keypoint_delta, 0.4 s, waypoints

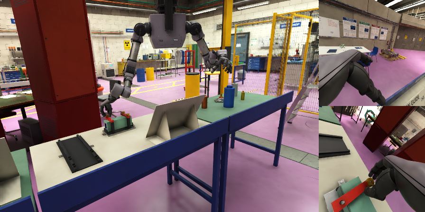R -407 440 1325, 0 100 0, -93 0 37, 32, tips 15 22 124, 22 69 125, 5 70 125, -12 42 58, -28 39 53. L 387 142 1268, -58 66 -47, -43 24 87, 96, tips 15 12 123, 26 -105 124, 5 -106 125, -16 -106 122, -40 -102 103. Base. Camera 569, -1 28 96, 100 4 0

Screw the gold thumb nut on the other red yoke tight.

R500500500500500548500499450t500500501i500501500m500501500r500499507l500499505 L500500500t500500500i500500500m500500500l500500500
